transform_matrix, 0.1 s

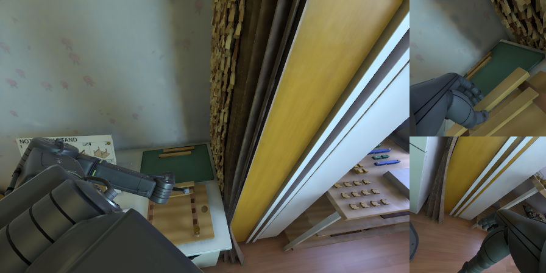R 222 -260 672, -9 -3 -100, 95 29 -10, 81, tips 13 -10 103, 18 89 104, 3 90 105, -11 90 102, -24 88 86. L 324 372 875, 4 4 -100, -71 -70 -5, 15, tips 13 -25 104, 20 -52 105, 5 -52 105, -9 -36 47, -19 -36 43. Base. Head 35 45. Camera 117 48 1533, 58 41 -70, 58 -81 0
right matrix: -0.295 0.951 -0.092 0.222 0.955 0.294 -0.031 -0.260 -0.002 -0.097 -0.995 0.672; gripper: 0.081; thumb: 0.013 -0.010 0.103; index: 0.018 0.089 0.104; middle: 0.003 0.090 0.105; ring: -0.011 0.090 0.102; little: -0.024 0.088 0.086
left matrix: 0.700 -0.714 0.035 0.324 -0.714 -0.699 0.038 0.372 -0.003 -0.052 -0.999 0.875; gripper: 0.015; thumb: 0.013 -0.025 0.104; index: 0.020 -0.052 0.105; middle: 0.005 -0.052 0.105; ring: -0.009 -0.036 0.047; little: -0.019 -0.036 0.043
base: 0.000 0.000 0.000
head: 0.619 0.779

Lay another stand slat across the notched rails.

right matrix: -0.295 0.951 -0.093 0.222 0.955 0.294 -0.030 -0.260 -0.001 -0.097 -0.995 0.672
left matrix: 0.701 -0.713 0.030 0.297 -0.714 -0.700 0.033 0.352 -0.002 -0.044 -0.999 0.875; gripper: 0.001; thumb: 0.014 -0.040 0.099; index: 0.019 -0.044 0.103; middle: 0.005 -0.046 0.102; little: -0.018 -0.036 0.043
head: 0.617 0.779
